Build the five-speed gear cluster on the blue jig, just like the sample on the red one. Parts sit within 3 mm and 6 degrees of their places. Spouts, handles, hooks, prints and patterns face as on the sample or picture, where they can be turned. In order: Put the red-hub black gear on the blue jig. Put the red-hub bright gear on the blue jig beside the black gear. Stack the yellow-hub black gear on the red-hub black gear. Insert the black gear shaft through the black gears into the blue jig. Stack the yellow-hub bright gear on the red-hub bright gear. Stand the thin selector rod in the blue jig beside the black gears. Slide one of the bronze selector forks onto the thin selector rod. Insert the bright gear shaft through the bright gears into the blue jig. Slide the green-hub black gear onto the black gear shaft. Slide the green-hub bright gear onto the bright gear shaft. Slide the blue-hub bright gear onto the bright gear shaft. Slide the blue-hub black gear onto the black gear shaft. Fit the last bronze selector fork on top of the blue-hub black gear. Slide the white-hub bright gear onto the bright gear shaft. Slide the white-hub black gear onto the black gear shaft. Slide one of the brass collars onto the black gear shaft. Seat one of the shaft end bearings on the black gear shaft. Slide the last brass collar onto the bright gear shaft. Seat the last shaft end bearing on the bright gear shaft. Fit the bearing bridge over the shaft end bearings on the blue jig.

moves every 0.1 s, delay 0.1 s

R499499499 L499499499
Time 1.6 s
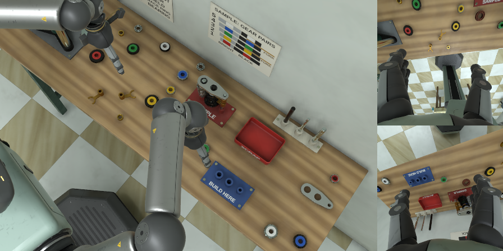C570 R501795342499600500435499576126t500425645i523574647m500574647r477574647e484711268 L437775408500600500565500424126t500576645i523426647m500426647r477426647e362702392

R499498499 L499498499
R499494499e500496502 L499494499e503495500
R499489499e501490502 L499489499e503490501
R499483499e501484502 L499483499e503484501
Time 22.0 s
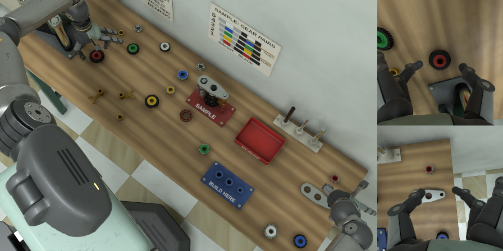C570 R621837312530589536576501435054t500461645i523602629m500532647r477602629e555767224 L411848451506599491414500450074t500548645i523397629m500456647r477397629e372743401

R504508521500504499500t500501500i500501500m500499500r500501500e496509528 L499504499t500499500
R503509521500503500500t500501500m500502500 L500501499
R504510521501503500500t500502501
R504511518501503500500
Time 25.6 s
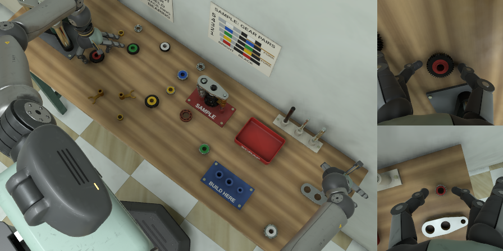C570 R625851330535589531565501424047t500467645i523603629m500532646r477603629e552772249 L411856452506599491414501449074t500547645i523397629m500455647r477397629e376748401

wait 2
L499499499m500501500
L499500499501501500500t500496500m500504500
Lm500505500
Lt500495500m500505500
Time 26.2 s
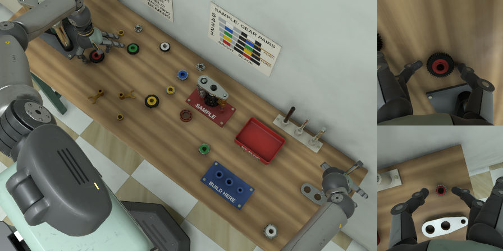C570 R625851330535589531565501424047t500467645i523603629m500532646r477603629e552772249 L411856452506599492414501450071t500545645i523397629m500456647r477397629e375748401

Lt500495500m500505500
Lm500505500
Lt500495500m500505500
Lt500495500m500505500
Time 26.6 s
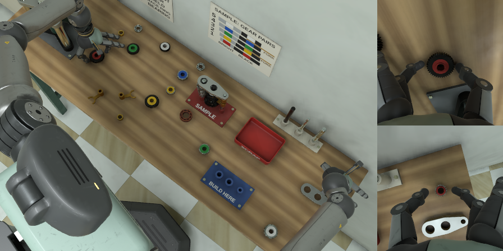C570 R625851330535589531565501424047t500467645i523603629m500532646r477603629e552772249 L411856452506600492414501450062t500541645i523397629m500461647r477397629e375748401

Lt500495500m500505500
Lt500495500m500505500
Lt500495500m500505500
Lt500495500m500505500
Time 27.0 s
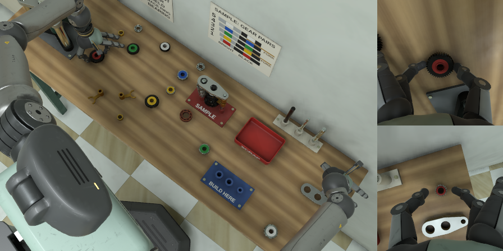C570 R625851330535588531565501424047t500467645i523603629m500532646r477603629e552772249 L411856452506600492414501450052t500536645i523397629m500466647r477397629e375748401

Lt500500499m500505500
L500499498t500497499i500501501r500501501
L501494497t500490498i500504504m500514497r500504504
L504489494t500483496i500506505m500522494r500506505
L514485484t500482496i500506505m500524493r500506505
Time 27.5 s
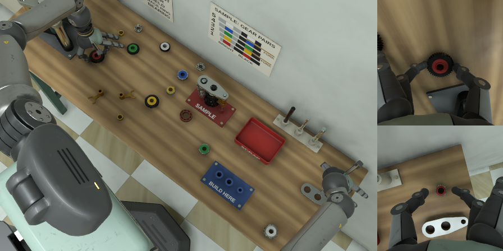C570 R625851330535589531565501424047t500467645i523603629m500532646r477603629e552772249 L411855451506600492414501450049t500535645i523399631m500468647r477399631e375747401

L523485474t500482496i500506505m500525493r500506505
L531487466i500506505r500506505
L536490462i500506505r500506505
L539491461i500506504r500506504
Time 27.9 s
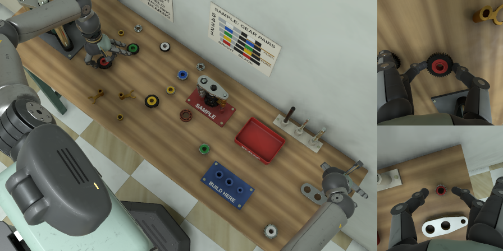C570 R625851330535588531565501424047t500467645i523603629m500532646r477603629e552772249 L422850440506600492414501450048t500533645i523406637m500468646r477406637e371744400

L538492461499500500500
L538493460i500503502r500503502
L538493460i500504502r500504502
L537493461
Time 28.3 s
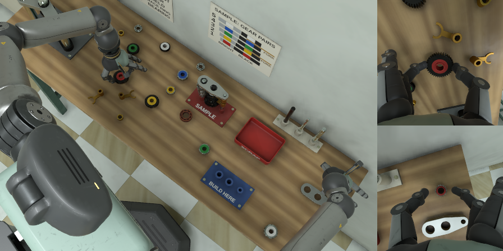C570 R625851330535589531565501424047t500467645i523603629m500532646r477603629e552772249 L439847423505599491414500450048t500533645i523411640m500468646r477411640e373747400

L538493460e523509506
L539493460i500504502r500504502e527502509
L538493461i500505502r500505502e531500510
L538493459e535500510
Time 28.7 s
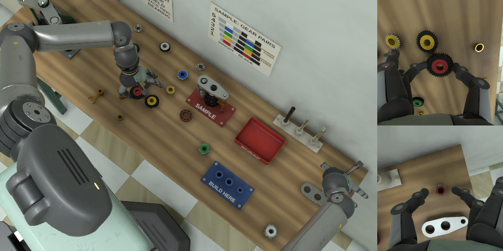C570 R625851330535588531565501424047t500467645i523603629m500532646r477603629e552772249 L458844404505599491414500450048t500533645i523417643m500468646r477417643e384751403

L537493460i500504502r500504502e538500509
L537493461e541498508
L538493460e546495508
L537493461e549493506
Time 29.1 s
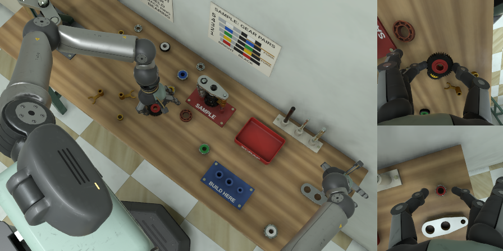C570 R625851330535588531565501424047t500467645i523603629m500532646r477603629e552772249 L472842389505599491414500450048t500533645i523421645m500468646r477421645e397750406

L537493461e552492503
L538493460e554492499
L537493461e553495494
L537493461e551497490
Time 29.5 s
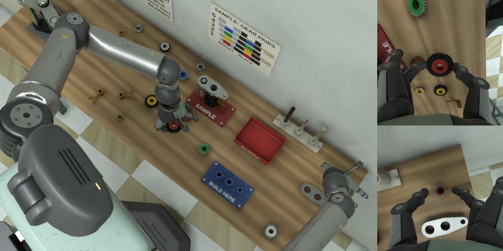C570 R625851330535589531565501424047t500467645i523603629m500532646r477603629e552772248 L491840370505599491414500450048t500533645i523421645m500468646r477421645e424747407

L536493461e552496486
L537493460e552495483
L537493461e548499479
L537493462e546500475
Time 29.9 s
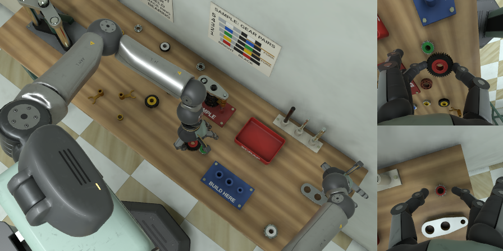C570 R625851330535589531565501424047t500467645i523603629m500532646r477603629e552772248 L505838355505599491414500450048t500533645i523421645m500468646r477421645e441745402

L537494461e547492473
L536495461e546491470
L536497463e540497467
L534501464e536502464
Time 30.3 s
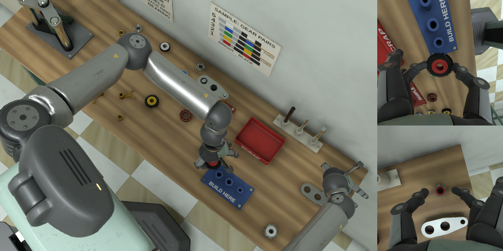C570 R625851329535589531565501424047t500467645i523603629m500532646r477603629e552772248 L522836339505599491414499450048t500533645i523421645m500468646r477421645e461743390

L530505468e530504465
L521510477500500499500
L511512487
L503507496
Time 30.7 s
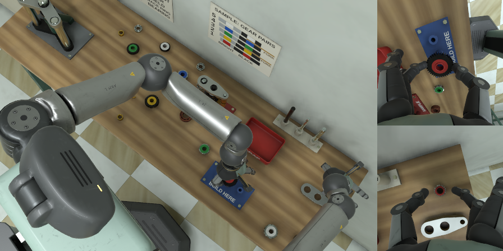C570 R626851329535589531565501424047t500467645i523603629m500532646r477603629e552772248 L534840326505599491414500450048t500533645i523421645m500468646r477421645e475746374

L499501500
hold
hold
hold
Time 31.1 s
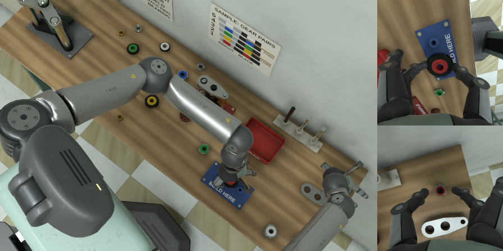C570 R625851330535589531565501424047t500467645i523603629m500532646r477603629e552772248 L534841326505599491414500450048t500533645i523421645m500468646r477421645e475746374

hold
L498499501
L497499502
hold
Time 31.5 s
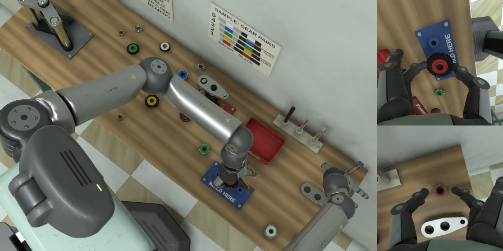C570 R625851329535589531565501424047t500467645i523603629m500532646r477603629e552772248 L534841326505599491414500450048t500533645i523421645m500468646r477421645e475746374

hold
hold
L499502499
L498506499
L498508500
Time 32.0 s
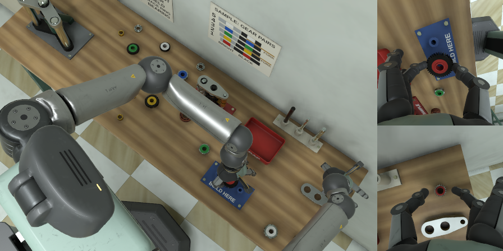C570 R625851329535588531565501424047t500467645i523603629m500532646r477603629e552772248 L534841326505599491414500450048t500533645i523421645m500468646r477421645e475746374

L498509501
L498508501
L498505500
hold
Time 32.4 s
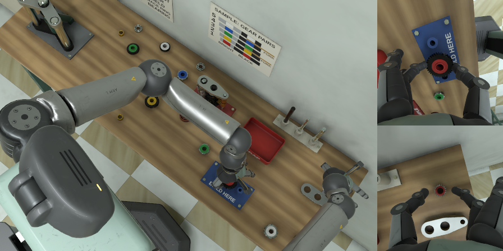C570 R625851329535589531565501424047t500467645i523603629m500532646r477603629e552772248 L534846326505599491414500450048t500533645i523421645m500468646r477421645e474749373

hold
hold
hold
R499501499
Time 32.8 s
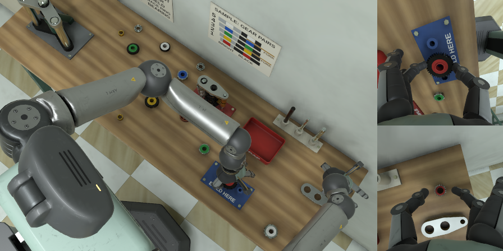C570 R625851329535588531565501424047t500467645i523603629m500532646r477603629e552772249 L534846326505599491414500450048t500533645i523421645m500468646r477421645e474749373

R499503498500500499500
R498504498
R498504498
R499504499
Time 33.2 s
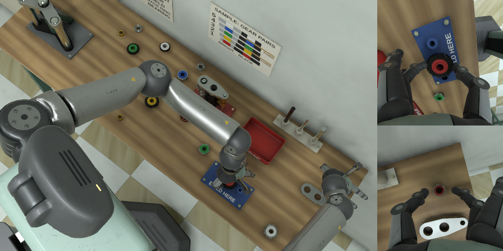C570 R625853329536588531565500424047t500467645i523603629m500532646r477603629e551772248 L534846326505599491414500450048t500533645i523421645m500468646r477421645e474749373

R498504500
R498503501
R498504500
R499504500
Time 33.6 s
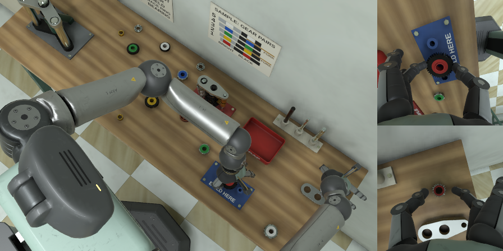C570 R625856329536588531565500424047t500467645i523603629m500532646r477603629e551773249 L534846326506599491414500450048t500533645i523421645m500468646r477421645e474749373

R499504500
R498503500
R498504500
R498504500
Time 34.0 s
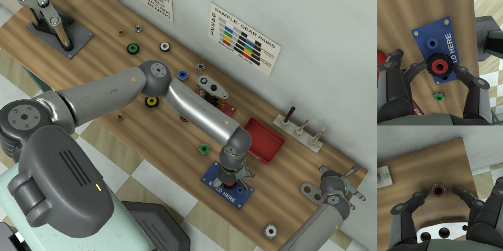C570 R625858329536588531565500424047t500467645i523603629m500532646r477603629e550773250 L534846326505599491414500450048t500533645i523421645m500468646r477421645e474749373

R498498500 L499499500i500501500m500526492r500501500
Rm500500501
hold
hold
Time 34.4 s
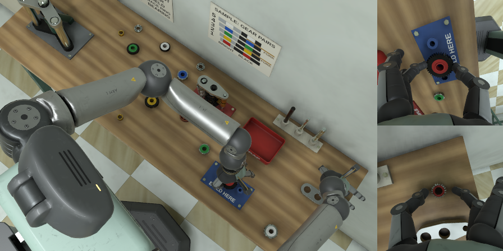C570 R625858329536588531565500424047t500467645i523603629m500532646r477603629e550773250 L534846326505599491414500450048t500533645i523422645m500468646r477422645e474749373

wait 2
R498499500499501500500t500501500m500499500 Lt500486497m500522494
Rt500504500m500495500 L498501500t500494499m500510498
Rm500495500 Lt500501500m500500501
R498499500t500504500m500495500 Lm500499500
